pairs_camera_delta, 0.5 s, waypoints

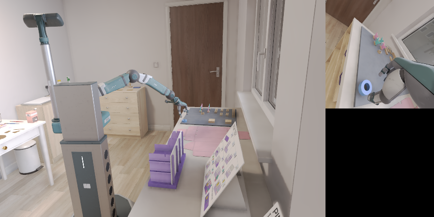R 184 52 1937, 21 95 22, 79 -30 53, 36, tips 15 11 124, 15 82 125, 7 43 75. Base. Camera 669, -5 -96 -28

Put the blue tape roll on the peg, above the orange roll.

position x=+2 y=+43 z=+13 rotation rx=-0.1 ry=+0.2 rz=-0.1 grip=-1 thumb thumb_x=+0 thumb_y=+0 thumb_z=+0 index index_x=+0 index_y=+0 index_z=+0 middle middle_x=+0 middle_y=+0 middle_z=+0 | base forward=+0 left=+0 turn_left=+0.0
